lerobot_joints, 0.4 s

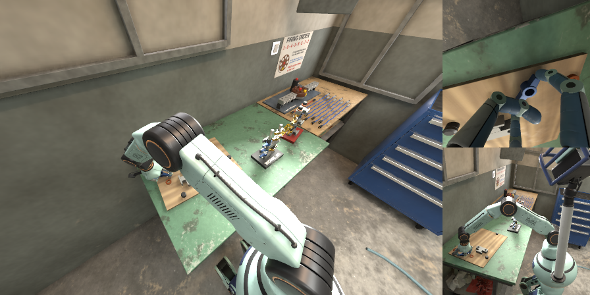R joints -19 47 78 -21 43 81, 573 161 23, 14 -16 -98, 67 -71 21, 65, tips 0 28 102, 41 21 147, -42 21 147. Torso joints 241. Base. Head -37 47. Camera 38 161 709, 55 -42 -73, -61 -80 0
{"j1.pos": -19.4, "j2.pos": 47.2, "j3.pos": 78.1, "j4.pos": -21.2, "j5.pos": 43.3, "j6.pos": 80.7, "grip.pos": 46, "thumb_x.pos": 0.0, "thumb_y.pos": 28.2, "thumb_z.pos": 102.1, "index_x.pos": 41.3, "index_y.pos": 21.2, "index_z.pos": 147.1, "middle_x.pos": -42.0, "middle_y.pos": 21.5, "middle_z.pos": 147.3, "t1.pos": 241.2, "forward.pos": 0.0, "left.pos": 0.0, "turn_left.pos": 0.0, "pan.pos": -37.3, "tilt.pos": 46.7}

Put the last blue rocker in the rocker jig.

{"j1.pos": -18.8, "j2.pos": 43.1, "j3.pos": 79.9, "j4.pos": -19.9, "j5.pos": 45.7, "j6.pos": 80.3, "grip.pos": 35, "thumb_x.pos": 0.0, "thumb_y.pos": 28.2, "thumb_z.pos": 101.7, "index_x.pos": 29.3, "index_y.pos": 18.0, "index_z.pos": 145.9, "middle_x.pos": -30.1, "middle_y.pos": 19.3, "middle_z.pos": 146.3, "t1.pos": 241.2, "forward.pos": 0.0, "left.pos": 0.0, "turn_left.pos": 0.0, "pan.pos": -37.3, "tilt.pos": 46.7}
